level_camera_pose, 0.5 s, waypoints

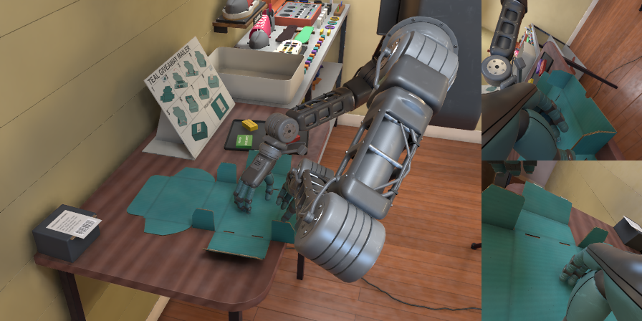R 34 884 1168, -1 100 0, -73 -1 -68, 67, tips 15 8 124, 21 89 126, 4 91 125, -12 91 122. L 100 792 1006, -40 91 13, -26 2 -96, 26, tips 15 -27 124, 21 -67 126, 4 -67 125, -12 -68 122. Base. Camera 1741, -1 54 84, 100 2 0
R509721542499600500427499432067t500500500i500500500m500500500r500500500 L525698501460591513474502404026t500500500i500500500m500500500r500500500 B500500500

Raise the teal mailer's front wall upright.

R511725543499600499427499432071t501496500i500501500m500499501r500501500 L527705503456589513474501404025
